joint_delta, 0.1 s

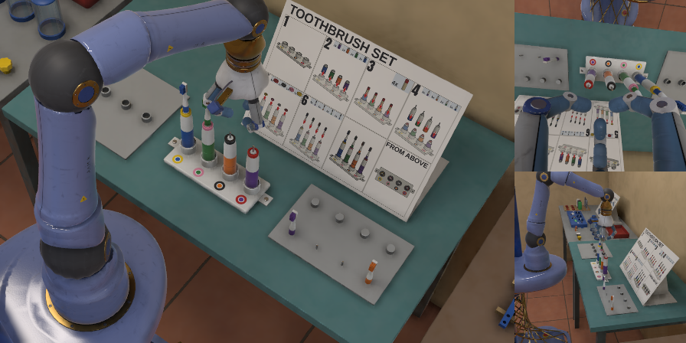R joints -32 8 -43 106 6 69 -79, 440 -53 1087, 0 1 -100, 42 91 1, 27, tips 0 -22 132, 18 11 132, -19 11 133. Torso joints 530. Base. Camera -285 -560 2186, 48 31 -82, 58 -81 4

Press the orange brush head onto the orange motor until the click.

R536525441498523489408501t500500500i500500500m499500500 B500500500
